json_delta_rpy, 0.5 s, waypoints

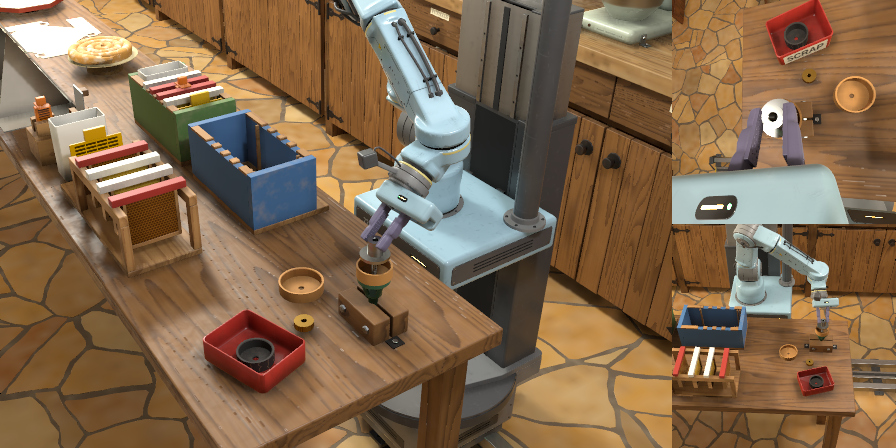R 465 340 984, 75 9 -65, 12 -99 0, 23. Base. Camera 1089 1165 1657, -47 -70 -53, -83 56 0

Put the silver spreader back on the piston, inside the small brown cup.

{"arm": {"position": {"x": -0.3, "y": 0.6, "z": -33.4}, "grip": 0.00}, "base": {"forward": 0.0, "left": 0.1, "turn_left": 0.0}}
